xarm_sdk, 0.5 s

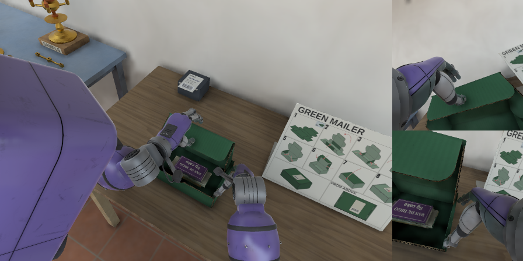R 587 -101 83, -10 35 -93, 100 3 -10, 96, tips 17 -14 122, 23 106 124, 6 106 125, -10 40 66. L 580 42 244, 70 -3 -71, -69 -25 -68, 46, tips 15 -16 124, 23 -77 126, 7 -77 125, -10 -40 66. Base. Camera 210 -216 788, 53 36 -77, 62 -78 6
right.set_servo_cartesian([587.3, -100.7, 82.8, -174.2, -20.3, 89.5])
right.set_gripper_position(850)
right.move_thumb(16.8, -13.6, 121.7)
right.move_index(23.3, 105.7, 124.3)
right.move_middle(6.3, 106.3, 125.1)
right.move_ring(-9.7, 40.0, 66.3)
left.set_servo_cartesian([579.8, 42.1, 244.0, -136.3, -11.6, -80.8])
left.set_gripper_position(409)
left.move_thumb(15.1, -15.8, 124.1)
left.move_index(23.4, -77.1, 125.7)
left.move_middle(6.7, -76.9, 125.5)
left.move_ring(-9.9, -40.4, 66.2)
base.move(0.0, 0.0, 0.0)

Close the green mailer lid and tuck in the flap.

right.set_servo_cartesian([587.1, -100.4, 72.1, -175.9, -20.0, 90.0])
right.set_gripper_position(793)
right.move_thumb(11.9, -6.5, 122.9)
right.move_index(23.3, 105.8, 124.5)
right.move_middle(6.6, 106.8, 125.6)
right.move_ring(-10.0, 40.4, 66.7)
left.set_servo_cartesian([588.7, 41.2, 226.4, -167.7, -19.5, -80.2])
left.set_gripper_position(451)
left.move_thumb(15.5, -11.2, 124.4)
left.move_index(23.3, -76.3, 125.7)
left.move_middle(6.3, -77.2, 125.5)
left.move_ring(-9.9, -40.4, 66.3)
base.move(0.1, 0.1, 0.0)
